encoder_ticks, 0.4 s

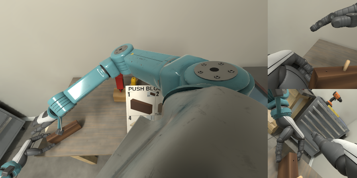R joints 78 25 -101 96 34 -48 59, 513 -17 121, 10 1 -99, 82 57 9, 27, tips 62 101 74, 25 139 102, 4 146 109. L joints 40 19 -48 51 110 -41 -21, 528 50 38, -25 -78 -57, -95 30 0, 35, tips 15 -22 124, 21 -72 126, 4 -72 125. Torso joints 377. Base. Head -55 49. Camera 90 -64 629, 37 -54 -76, -82 -57 0
2932,2329,904,3135,2437,1504,2715,27,62,101,74,25,139,102,4,146,109,2504,2262,1505,2629,3301,1584,1809,35,15,-22,124,21,-72,126,4,-72,125,377,0,0,2048,1419,2610

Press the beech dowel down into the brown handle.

2924,2314,919,3116,2434,1471,2747,30,56,104,74,27,144,97,4,153,102,2505,2262,1506,2628,3302,1583,1808,36,15,-22,124,20,-72,126,4,-72,125,377,0,0,2048,1419,2610
